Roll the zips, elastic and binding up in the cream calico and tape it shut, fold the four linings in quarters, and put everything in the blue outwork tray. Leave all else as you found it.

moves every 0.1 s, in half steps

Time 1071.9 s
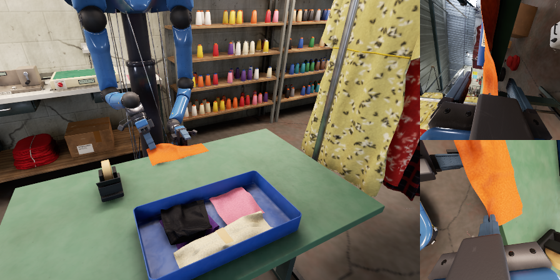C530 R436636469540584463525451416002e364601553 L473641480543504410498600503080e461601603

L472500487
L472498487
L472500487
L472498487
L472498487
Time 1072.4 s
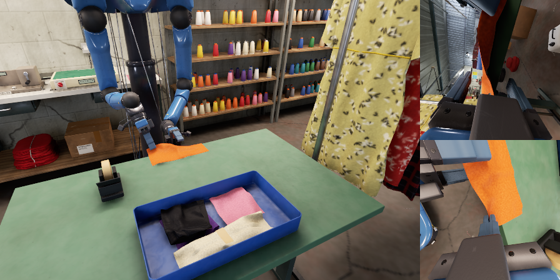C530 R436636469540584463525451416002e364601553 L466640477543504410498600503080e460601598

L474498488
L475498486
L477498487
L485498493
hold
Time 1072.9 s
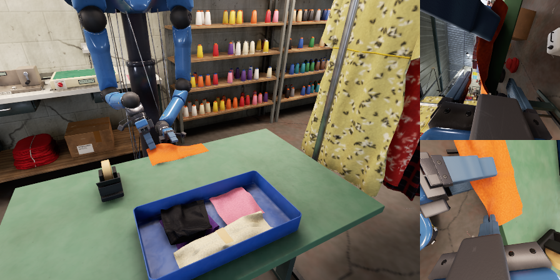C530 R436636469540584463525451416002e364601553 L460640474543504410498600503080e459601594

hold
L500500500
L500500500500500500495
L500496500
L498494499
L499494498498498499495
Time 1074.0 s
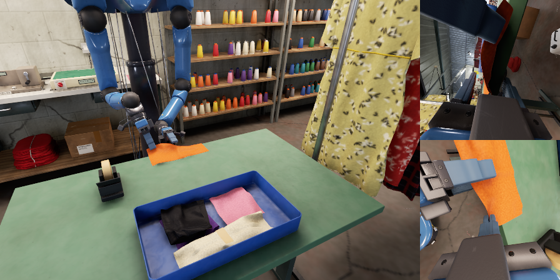C530 R436636469540584463525451416002e364601553 L460638473545502411500600502060e458600593

L500496500500498500495
hold
L500498500500500500495
L501496498
L501496498500500500495
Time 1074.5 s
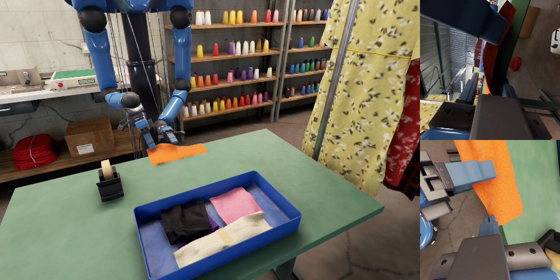C530 R436636469540584463525451416002e364601553 L460637473545502411499600502045e458600593

hold
L500498500500500500495
hold
L499500502500500500495
hold
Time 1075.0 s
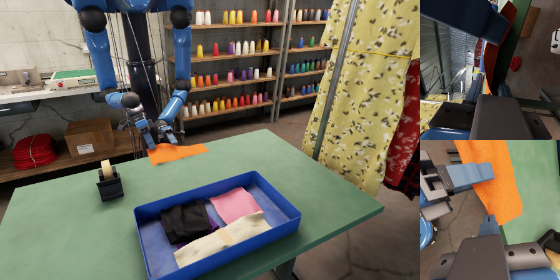C530 R436636469540584463525451416002e364601553 L460637473545502411499600502035e458600593

L500500500500500500495
hold
hold
L500500500500500500495
hold
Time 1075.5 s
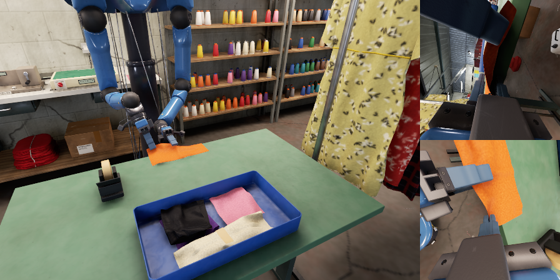C530 R436636469540584463525451416002e364601553 L460637473545502411499600502025e458600593

L500498500500500500495
hold
hold
hold
L502500501500500500495
hold
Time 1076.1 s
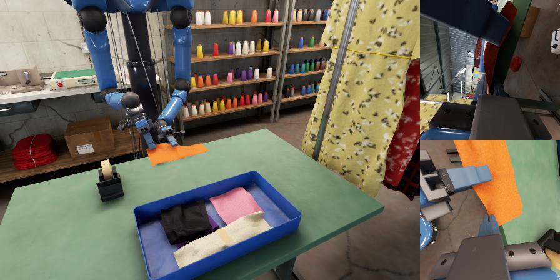C530 R436636469540584463525451416002e364601553 L460637473545502411499600502015e458600593

L500498500500500500495
hold
L499500502500500500497
hold
L500500500500500500497
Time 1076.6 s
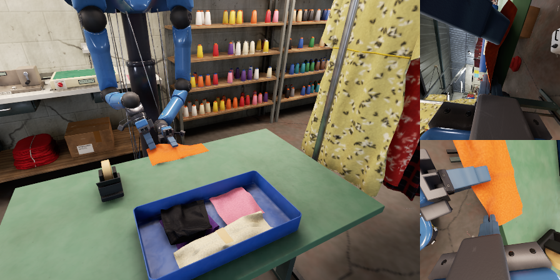C530 R436636469540584463525451416002e364601553 L460637473545502411499600502007e458600593

hold
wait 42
R500500500500500500510
R500500500500500500506
hold
hold
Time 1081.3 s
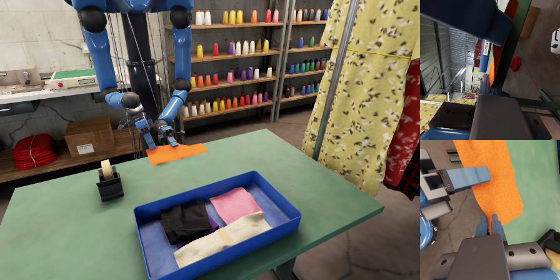C530 R436636469540584463526451416011e364601553 L460637473545502411499600502007e458600593

hold
hold
R500498500500500500507
hold
hold
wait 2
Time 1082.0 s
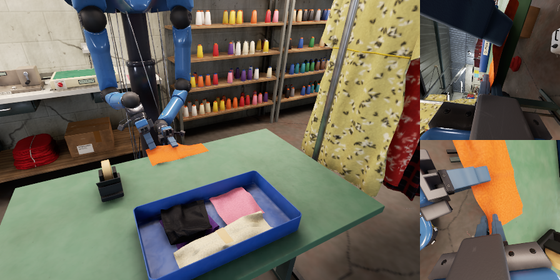C530 R436636469540584463525451416013e364601553 L460637473545502411499600502007e458600593

hold
R500500500500500500507
hold
R500498500500500500506
hold
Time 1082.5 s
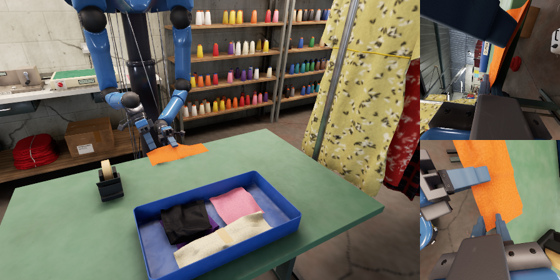C530 R436636469540584463525451416026e364601553 L460637473545502411499600502007e458600593

R498496499
R493486502502500501500
R485472508504500501504
R480460511504498501500
R480450511504498501503
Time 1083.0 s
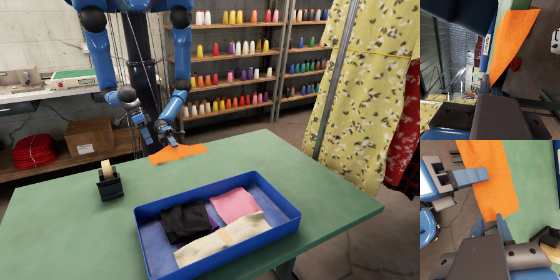C530 R433629471540585466527453416033e364601553 L460637473545502411499600502007e458600593

R486450506506506502500
R494458498510518501503
R502466492515526498500
R504468487515528498503
R506470481515526498500
